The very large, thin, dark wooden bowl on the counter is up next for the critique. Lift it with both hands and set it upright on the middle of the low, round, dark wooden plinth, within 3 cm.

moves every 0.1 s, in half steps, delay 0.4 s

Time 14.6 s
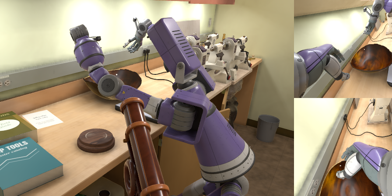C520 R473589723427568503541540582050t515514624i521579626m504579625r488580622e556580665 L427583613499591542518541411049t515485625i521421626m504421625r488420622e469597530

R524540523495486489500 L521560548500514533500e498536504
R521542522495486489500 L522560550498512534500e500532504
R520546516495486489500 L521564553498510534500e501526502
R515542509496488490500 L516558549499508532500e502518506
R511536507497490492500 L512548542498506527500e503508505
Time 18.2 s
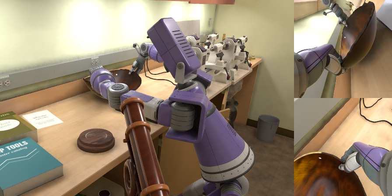C520 R479635729443574465519553582000t516539624i521555625m504552624r488550622e551597668 L429635652452577542469530410000t515465625i521452625m504447624r487445622e475610545

R501492497 L498494497m499508496
R501484494 L498484494
R499478487498496501500 L504478483500496500500
R496478479498492501500 L509478469498494501500e474468450
R488480470498488501500 L512480452498490501500
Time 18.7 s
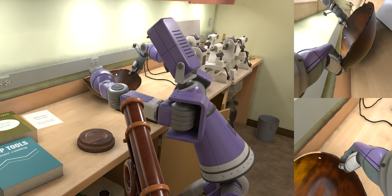C520 R479635729443575465519553583000t517540624i522555626m505552624r488549622e551597668 L429635652453577543469530410000t515464624i521452625m505447624r488445622e475610545

R483482461498486501500 L519482441500484500500
R480480456498484501500 L526482429499482498500
R477474453498480501500 L530476424499482498500
R476464454498480501500 L530468427499480498500
R474456459498480501500t501534482i497476488 L527460438499480498500
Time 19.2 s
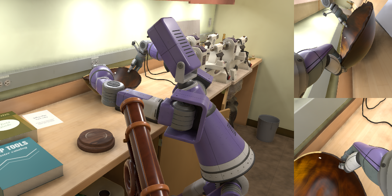C520 R476630723446575461513553583000t517540624i522555626m505552624r488549622e553595669 L432629642449577539475530408000t514464624i521452625m504447624r488446622e468601530

R475456468499482503500 L523458450499482498500
R481462477499486503500 L519462462499484498500
R489476486498492501500 L512474478
R497490495
R500498500498498501500
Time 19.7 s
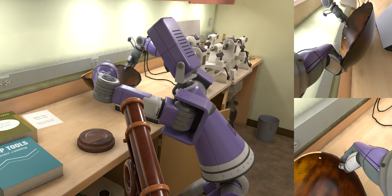C520 R470621711453574453499553585000t517540624i521555626m505552624r488549622e550591667 L439621625444577531490531405000t514464624i521452625m504447624r488446622e466591513

L500500500
L502498499500498500500t507462479r500506497
Le496516505
L500500500e489548509
Re502502499 Le487572513
